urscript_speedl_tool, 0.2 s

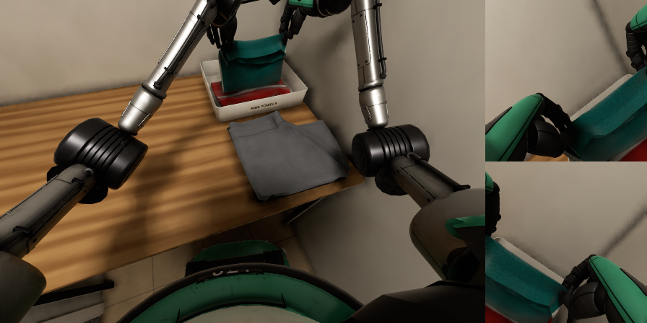R 135 229 588, -18 95 27, -32 -32 89, 0, tips 17 46 121, 18 60 126, 4 59 125, -12 53 121, -28 54 109. L -37 229 533, 1 95 32, 18 32 -93, 2, tips 18 -43 123, 20 -62 127, 5 -59 126, -13 -51 122, -28 -54 109. Base. Head -7 49. Camera 432, 2 86 52, 100 -2 0

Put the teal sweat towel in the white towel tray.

speedl(in_tool([-0.004, -0.029, 0.030, 0.12, -0.01, -0.01]), a=5) # right
rq_move(255) # right
set_thumb([0.000, 0.000, 0.000]) # right
set_index([0.000, 0.000, 0.000]) # right
set_middle([0.000, 0.000, 0.000]) # right
set_ring([0.000, 0.000, 0.000]) # right
set_little([0.000, 0.000, 0.000]) # right
speedl(in_tool([0.000, 0.029, 0.029, -0.13, 0.00, -0.02]), a=5) # left
rq_move(255) # left
set_thumb([0.000, 0.000, 0.000]) # left
set_index([0.000, 0.000, 0.000]) # left
set_middle([0.000, 0.000, 0.000]) # left
set_ring([0.000, 0.000, 0.000]) # left
set_little([0.000, 0.000, 0.000]) # left
set_base([0.000, 0.000, 0.00])
set_head([0.00, 0.00])
